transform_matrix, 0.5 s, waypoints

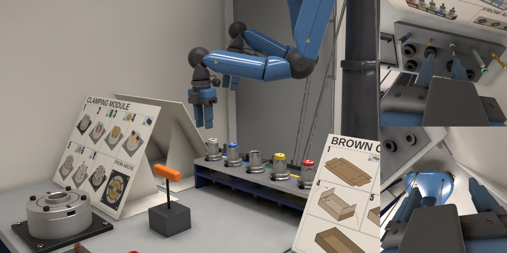R 347 -175 234, 18 3 -98, 20 -98 1, 94. L 476 129 143, -3 -1 -100, 62 -78 -1, 35. Base. Camera 557 1497 427, -2 -98 -21, -100 3 -5
right matrix: 0.962 0.204 0.180 0.347 0.203 -0.979 0.029 -0.175 0.183 0.008 -0.983 0.234; gripper: 0.094
left matrix: 0.782 0.623 -0.031 0.476 0.623 -0.782 -0.009 0.129 -0.030 -0.012 -0.999 0.143; gripper: 0.035
base: 0.000 0.000 0.000

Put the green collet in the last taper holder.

right matrix: 0.962 0.205 0.180 0.347 0.202 -0.979 0.030 -0.175 0.183 0.007 -0.983 0.234
left matrix: 0.927 0.375 0.004 0.520 0.375 -0.927 0.000 -0.038 0.004 0.002 -1.000 0.085
